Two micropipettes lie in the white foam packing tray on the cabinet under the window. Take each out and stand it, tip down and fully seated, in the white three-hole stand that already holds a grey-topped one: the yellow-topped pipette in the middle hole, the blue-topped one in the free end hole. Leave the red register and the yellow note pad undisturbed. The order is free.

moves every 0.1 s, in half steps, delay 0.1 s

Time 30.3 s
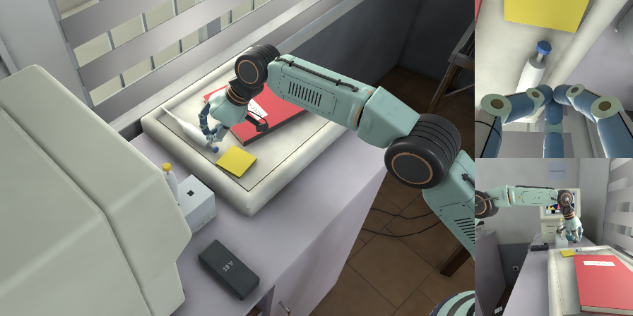C552 R481693425456590509427471438005t500488647i508505647m491505647e578643368

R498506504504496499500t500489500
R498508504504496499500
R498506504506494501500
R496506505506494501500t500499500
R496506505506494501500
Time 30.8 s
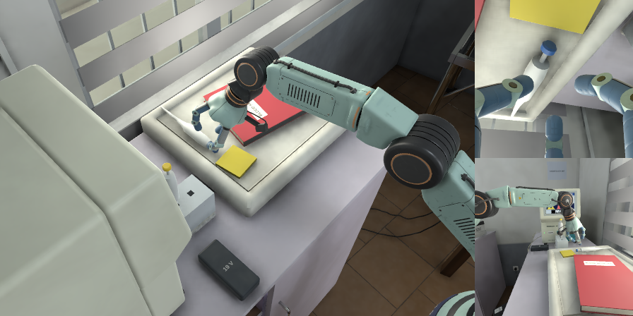C552 R480695426456589511430473434045t500470647i527516647m474516646e578643368

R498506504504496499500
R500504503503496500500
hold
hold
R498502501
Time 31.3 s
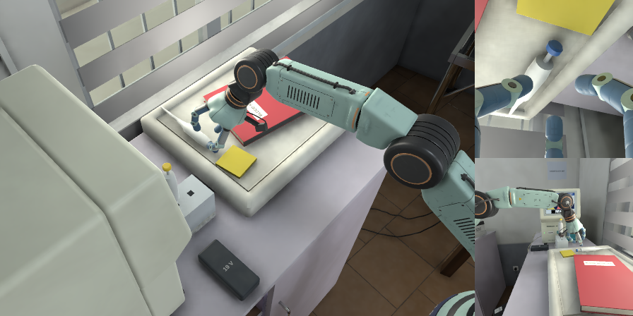C552 R480696427455589512433475430045t500469647i527516647m474516646e578643369

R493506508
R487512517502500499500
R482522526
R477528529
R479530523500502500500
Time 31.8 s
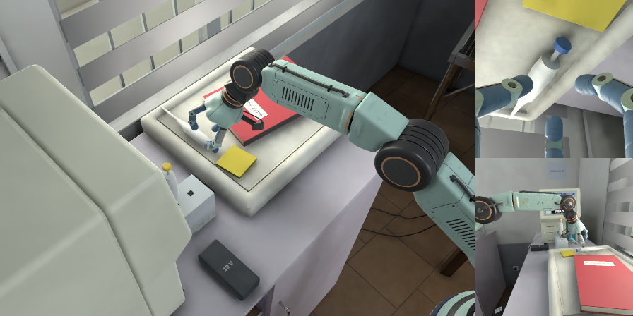C552 R477699431456589512433476430045t500469647i527516647m474516646e573654373

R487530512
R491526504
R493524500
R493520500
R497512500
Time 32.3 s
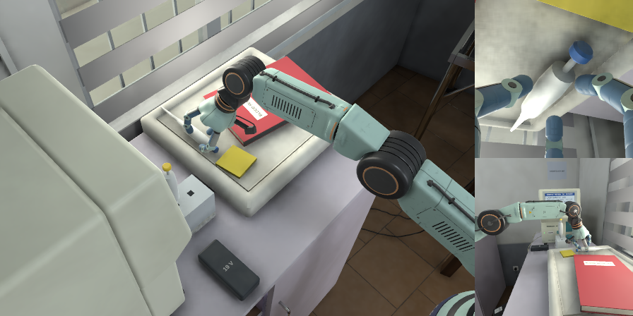C552 R474707434456589513432476431045t500469647i527516647m474516646e571661374

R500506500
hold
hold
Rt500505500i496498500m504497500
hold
